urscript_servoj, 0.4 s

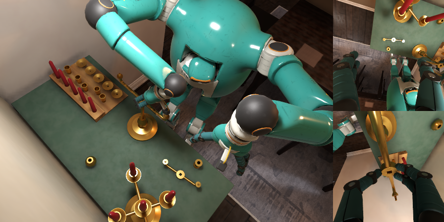R joints 123 40 -94 109 -70 101 -73, 373 -113 265, -4 -50 -87, 95 -28 12, 27, tips 0 -23 144, 12 23 147, -12 19 146. L joints 114 62 -59 84 -74 115 -37, 489 208 442, 0 0 -100, 0 -100 0, 126, tips 0 75 145, 12 -74 147, -12 -74 147. Torso joints 457. Base. Camera 746 138 1014, -44 -17 -88, -52 85 10
servoj([2.1481, 0.7065, -1.6362, 1.9010, -1.2253, 1.7702, -1.2718]) # right
rq_move(201) # right
set_thumb([0.000, -0.023, 0.144]) # right
set_index([0.012, 0.023, 0.147]) # right
set_middle([-0.012, 0.019, 0.146]) # right
servoj([1.9815, 1.0905, -1.0366, 1.4661, -1.2839, 2.0062, -0.6478]) # left
rq_move(0) # left
set_thumb([0.000, 0.075, 0.145]) # left
set_index([0.012, -0.074, 0.147]) # left
set_middle([-0.012, -0.074, 0.147]) # left
set_torso([0.457])
set_base([0.000, 0.000, 0.0000])

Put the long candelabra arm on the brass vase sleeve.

servoj([2.1794, 0.6809, -1.6935, 1.8839, -1.2176, 1.7292, -1.2823]) # right
rq_move(231) # right
set_thumb([0.000, -0.003, 0.137]) # right
set_index([0.012, 0.002, 0.139]) # right
set_middle([-0.012, 0.007, 0.142]) # right
servoj([1.9821, 1.0914, -1.0358, 1.4678, -1.2828, 2.0066, -0.6463]) # left
set_base([0.000, 0.000, 0.0003])
